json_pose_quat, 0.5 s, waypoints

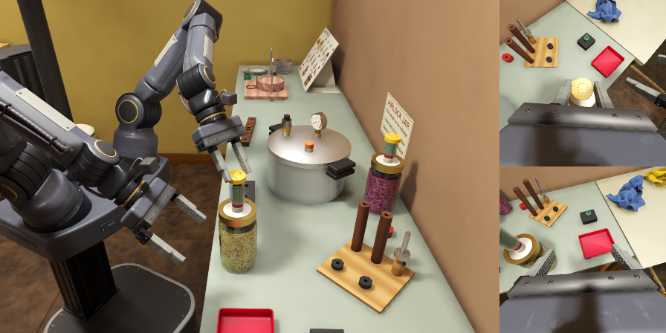R 521 -168 229, 74 21 -64, 27 -96 0, 110. L 525 13 275, 60 -25 -76, -39 -92 0, 43. Base. Camera 888 -599 723, -41 75 -52, 88 48 0
{"right": {"position": [0.521, -0.168, 0.229], "rotation": [0.057, -0.898, -0.125, -0.419], "gripper": 0.110}, "left": {"position": [0.525, 0.013, 0.275], "rotation": [0.066, 0.919, -0.186, 0.340], "gripper": 0.043}, "base": [0.000, 0.000, 0.000]}

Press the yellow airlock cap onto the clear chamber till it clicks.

{"right": {"position": [0.522, -0.169, 0.228]}, "left": {"position": [0.525, 0.014, 0.252], "rotation": [0.065, 0.921, -0.185, 0.335], "gripper": 0.033}}
